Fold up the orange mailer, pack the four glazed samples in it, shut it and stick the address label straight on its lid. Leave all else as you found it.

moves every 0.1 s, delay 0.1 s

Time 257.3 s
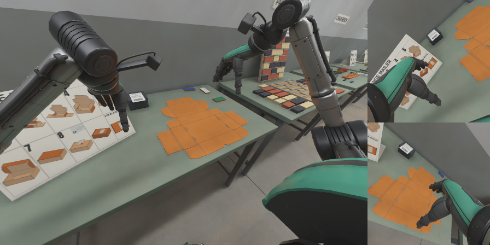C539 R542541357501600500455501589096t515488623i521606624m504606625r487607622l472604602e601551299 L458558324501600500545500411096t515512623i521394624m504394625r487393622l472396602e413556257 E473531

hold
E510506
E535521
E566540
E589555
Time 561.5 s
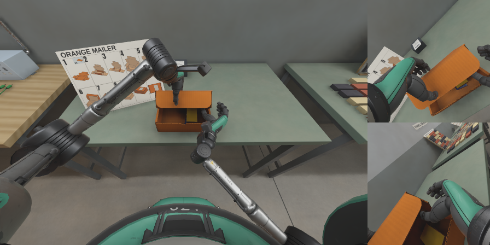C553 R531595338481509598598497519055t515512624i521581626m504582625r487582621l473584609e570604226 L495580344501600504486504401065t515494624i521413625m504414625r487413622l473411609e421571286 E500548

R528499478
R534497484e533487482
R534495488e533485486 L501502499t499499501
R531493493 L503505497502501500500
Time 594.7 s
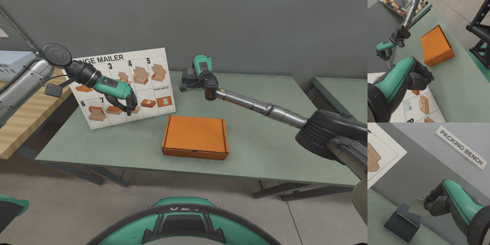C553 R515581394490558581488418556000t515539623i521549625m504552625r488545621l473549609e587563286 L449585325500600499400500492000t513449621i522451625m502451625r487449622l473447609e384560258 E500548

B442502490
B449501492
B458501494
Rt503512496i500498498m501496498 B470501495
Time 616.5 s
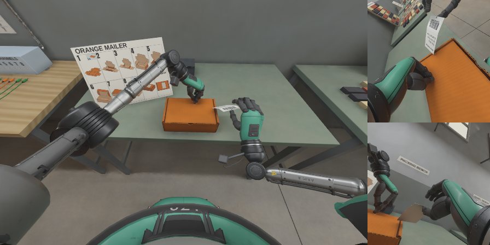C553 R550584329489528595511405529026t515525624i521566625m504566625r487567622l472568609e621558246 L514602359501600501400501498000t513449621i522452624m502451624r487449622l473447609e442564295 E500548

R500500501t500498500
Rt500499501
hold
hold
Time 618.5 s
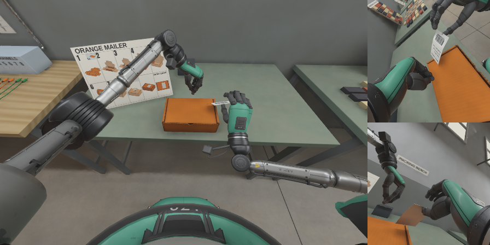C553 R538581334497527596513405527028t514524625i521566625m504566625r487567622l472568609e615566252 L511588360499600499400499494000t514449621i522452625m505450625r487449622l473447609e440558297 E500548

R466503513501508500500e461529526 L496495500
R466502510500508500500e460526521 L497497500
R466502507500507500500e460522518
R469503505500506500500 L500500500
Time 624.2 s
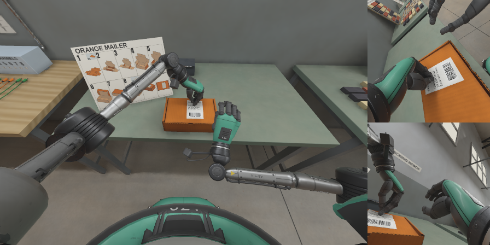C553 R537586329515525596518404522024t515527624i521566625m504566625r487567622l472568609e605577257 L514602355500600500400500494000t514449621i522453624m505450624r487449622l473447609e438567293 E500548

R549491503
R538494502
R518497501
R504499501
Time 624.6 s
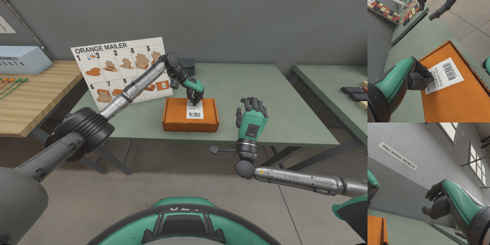C553 R556583329515525596518404522024t515527624i521566625m504566625r487567622l472568609e618564248 L513602355500600500400500494000t514449621i522453624m505450624r487449622l473447609e438567293 E500548

hold
hold
hold
R500501502
hold
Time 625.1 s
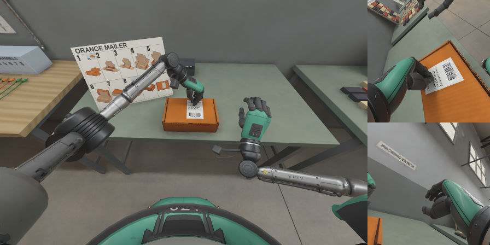C553 R557582329515525596518404522024t515527624i521566625m504566625r487567622l472568609e619563248 L514602355500600500400500494000t514449621i522453624m505450624r487449622l473447609e438567293 E500548

R500501502
hold
hold
hold
L498506495
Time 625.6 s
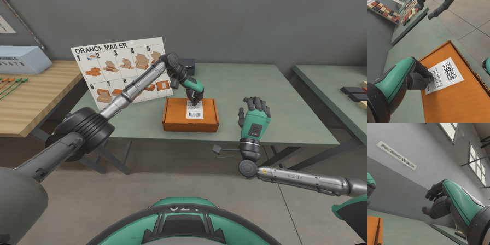C553 R557583329515525596518404522024t515527624i521566625m504566625r487567622l472568609e619564248 L514602355500600500400500494000t514449621i522453624m505450624r487449622l473447609e438567293 E500548

L498506487
L499505480
R500500500 L499505477
L499505477
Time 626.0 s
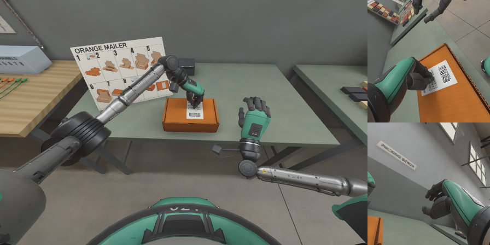C553 R557583329515525596518404522024t515527624i521566625m504566625r487567622l472568609e618564248 L513602350500600500400500494000t514449621i522452624m505450624r487449622l473447609e435569291 E500548

L500504477
L501504478
L502504479
L507504483499501500500
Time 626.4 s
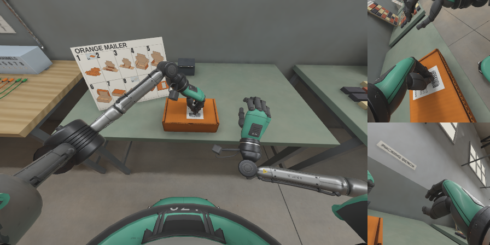C553 R557583329515525596518404522024t515527624i521566625m504566625r487567622l472568609e618564248 L513603341500600500400500494000t514449621i522452624m505450624r487449622l473447609e430573288 E500548

L513504491
L515503502
L511503512
L506503519
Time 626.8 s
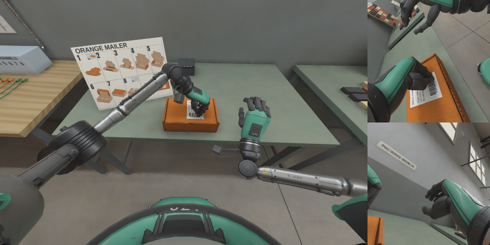C553 R557583329515525596518404522024t515527624i521566625m504566625r487567622l472568609e619564248 L518603339500600500400500495000t514449621i522452624m505450624r487449622l473447609e432574288 E500548

L502504522
L500504522
L499504522
L499504523
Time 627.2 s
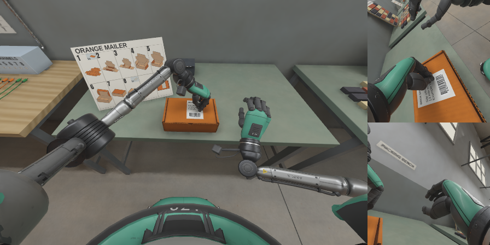C553 R557583329515525596518404522024t515527624i521566625m504566625r487567622l472568609e619564248 L519603348500600499400500495000t514449621i522452624m505450624r487449622l473447609e437570291 E500548

L497504523
L493504521
L488504518
L483504512
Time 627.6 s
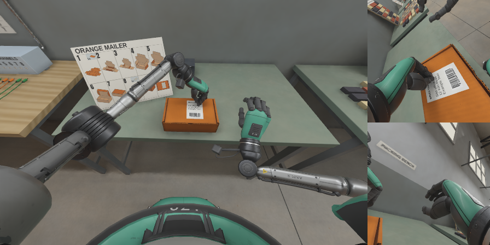C553 R557583329515525596518404522024t515527624i521566625m504566625r487567622l472568609e618564248 L518602356500600499400500495000t514449621i522452625m505450624r487449622l473447609e442566294 E500548

L479504506
L478504499
L481504492
L486504486
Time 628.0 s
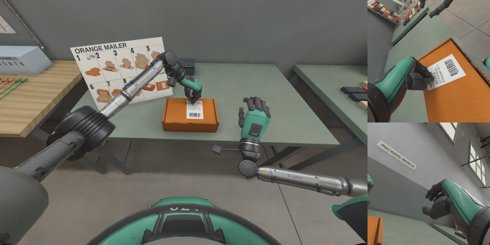C553 R557583329515525596518404522024t515527624i521566625m504566625r487567622l472568609e618564248 L511602357500600500400500495000t514449621i522452625m505450624r487449622l473447609e439566293 E500548

L491504482
L495504479
L498504478499500501500
L499504477
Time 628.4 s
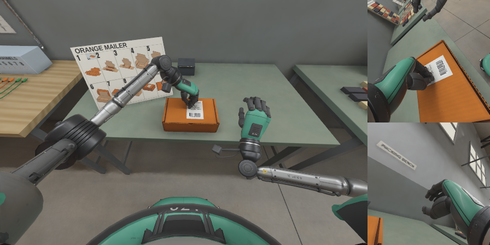C553 R557583329515525596518404522024t515527624i521566625m504566625r487567622l472568609e618564248 L507602350500600500400500495000t514449621i522452625m505450624r487449622l473447609e431570290 E500548

L499504477
L499504478
L499504478
L500504482
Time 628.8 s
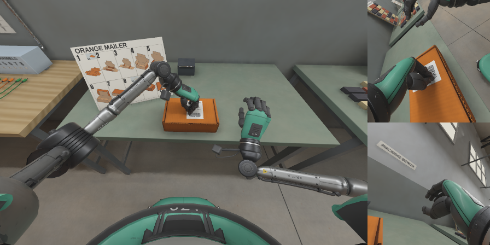C553 R557583329515525596518404522024t515527624i521566625m504566625r487567622l472568609e618564248 L507603341500600500400500495000t514449621i522452625m505450624r487449622l473447609e426574286 E500548

L500503490
hold
hold
hold
R500500499t500494500i500506500m500506500r500506500l500506500 L499491499t504483491i498511495m500504498r500496501l499496501
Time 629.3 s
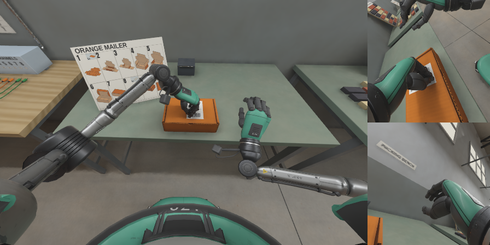C553 R557583329515525596518404522024t515527624i521566625m504566625r487567622l472568609e618564248 L507603338500600500400500495000t514449621i522452625m505450624r487449622l473447609e424575284 E500548

R500499498t500489500i500512500m500512500r500511500l500512500 L498479499t502510503i500490502m499484503r499482503l497485503
Rt500484500i500516500m500516500r500515500l500515500 L491474499t501537506i500463503m499461503r499463501l498466500
Rt500482500i500517500m500517500r500517500l501514500 L482479498t500547505i500460501m500457501r500463499l500464497
R499500499t500482500i500517500m500518500r500517500l501514498 L476484497t501543501i499466499m500471498r502475498l501478496
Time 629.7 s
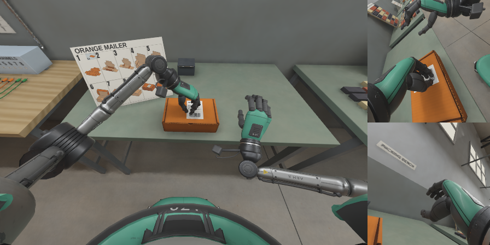C553 R557583329515525596518404522051t515514624i521580625m504580625r487580622l472582610e618563247 L504595337499600500400499495027t515469626i523430628m504424628r486423624l469422612e423573285 E500548

Rt500486500i500513500m500514500r500514500l500510497 L472487496t500524498i498483497m500488497r501488498l502487496
Rm500508500l499508497 L467488495m500496499
L463487495
L460486495
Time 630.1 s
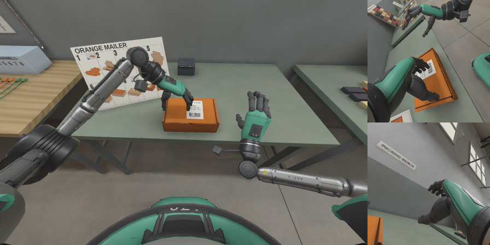C553 R557583329515525596518404522083t515498625i521596626m504596625r487596622l473595607e619564247 L491589335499600500400499495082t515501625i521405625m504404625r487404622l472404606e415572282 E500548

L458486494
L458487494
L461488495
L475492497
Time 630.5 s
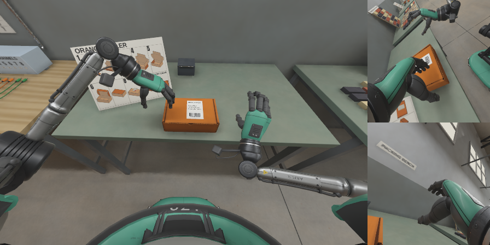C553 R557583329515525596518404522084t515497625i521596626m504596625r487596622l472597606e619563247 L474583333500600500400500495083t515502624i521405625m504404625r487404622l472403606e404569276 E500548

L491497499
hold
hold
hold
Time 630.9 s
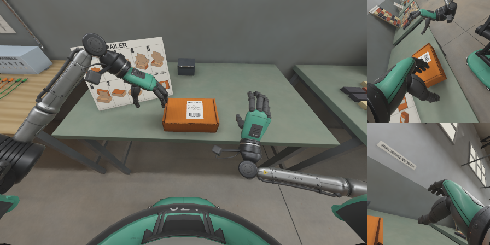C553 R557583329515525596518404522084t515497625i521596626m504596625r487596622l472597606e619564247 L469582333499600500400499495083t515502624i521405625m504404625r487404622l472403606e400568274 E500548

hold
R499499499
hold
R500499499
hold
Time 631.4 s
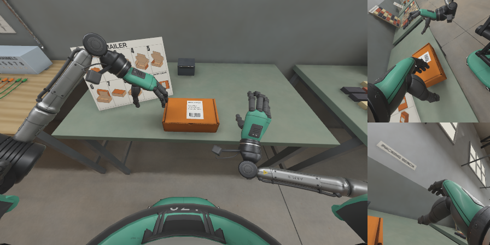C553 R557583328515525596518404522084t515497625i521596626m504596625r487596622l472597606e619564247 L469582333499600500400499495083t515502624i521405625m504404625r487404622l472403606e400568274 E500548

hold
hold
hold
hold
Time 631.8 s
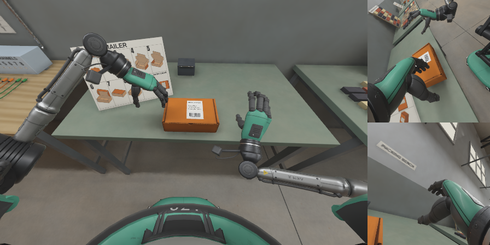C553 R557582328515525596518404522084t515497625i521596626m504596625r487596622l472597606e619563247 L469582333499600500400499495083t515502624i521405625m504404625r487404622l472403606e400568274 E500548

hold
hold
hold
hold
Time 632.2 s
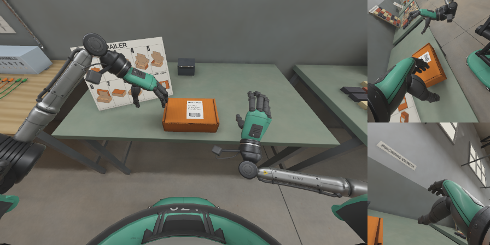C553 R557582328515525596518404522084t515497625i521596626m504596625r487596622l472597606e619563247 L469582333499600500400499495083t515502624i521405625m504404625r487404622l472403606e400568274 E500548

done
